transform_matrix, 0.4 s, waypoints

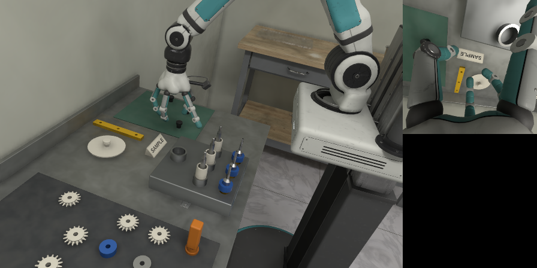R 536 67 150, 0 0 -100, 68 73 0, 62, tips 0 -47 147, 112 -36 130, 20 28 147, -21 29 147, -111 -36 131. Base. Camera 274 879 638, 15 -82 -54, -95 -27 15
matrix: -0.732 0.681 -0.002 0.536 0.681 0.732 -0.001 0.067 0.001 -0.002 -1.000 0.150; gripper: 0.062; thumb: 0.000 -0.047 0.147; index: 0.112 -0.036 0.130; middle: 0.020 0.028 0.147; ring: -0.021 0.029 0.147; little: -0.111 -0.036 0.131
base: 0.000 0.000 0.000

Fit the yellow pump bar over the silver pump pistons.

matrix: -0.858 0.513 0.001 0.589 0.513 0.858 -0.001 0.061 -0.001 -0.001 -1.000 0.130; gripper: 0.048; thumb: 0.000 -0.033 0.146; index: 0.113 -0.037 0.130; middle: 0.017 0.024 0.146; ring: -0.018 0.024 0.146; little: -0.113 -0.036 0.129
